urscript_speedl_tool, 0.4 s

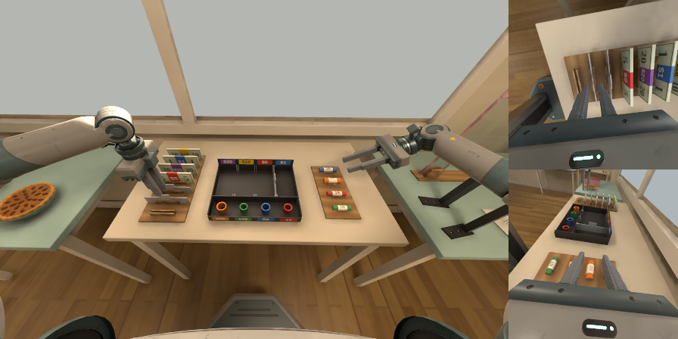R 365 466 465, -87 50 1, 1 0 100, 44. L -338 486 364, 0 100 0, 2 0 100, 22. Base. Head 0 47. Camera 586, 0 73 68, 100 0 0

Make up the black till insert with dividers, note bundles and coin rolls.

speedl(in_tool([0.000, 0.000, 0.000, 0.00, 0.00, 0.00]), a=5) # right
rq_move(167) # right
speedl(in_tool([-0.001, 0.001, 0.063, 0.00, 0.00, 0.00]), a=5) # left
rq_move(211) # left
set_base([0.000, 0.000, 0.000])
set_head([0.00, 0.00])
